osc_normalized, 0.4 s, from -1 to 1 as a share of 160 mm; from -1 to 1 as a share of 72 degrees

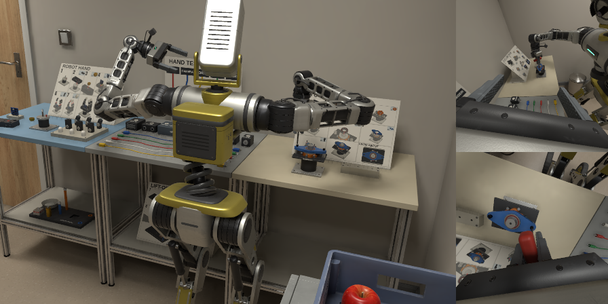R 403 -209 167, 0 0 -100, -51 86 0, 17. L 340 291 404, 19 -94 -28, -90 -6 -43, 110. Base. Camera -1311 -551 704, 88 33 -35, 36 -93 3

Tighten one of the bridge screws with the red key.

[-0.003, 0.000, -0.047, 0.000, 0.000, -0.091, 1.00, 0.000, 0.000, 0.000, 0.000, 0.000, 0.000, -1.00, 0.000, 0.000, 0.000]
